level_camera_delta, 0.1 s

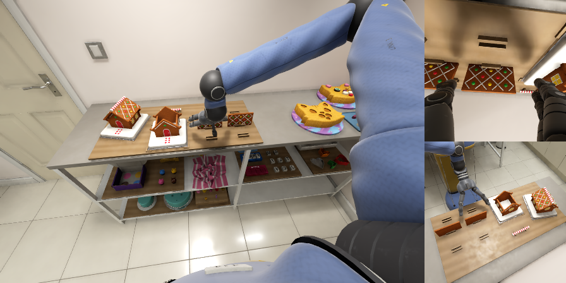R -21 507 646, -12 71 69, -99 -1 -17, 152, tips 0 -92 177, 15 90 178, -15 91 178. Base. Camera 614, 0 71 70, 100 0 0

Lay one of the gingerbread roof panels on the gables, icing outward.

R506507507503504499500t500500500i500500500m500500500 B500500500
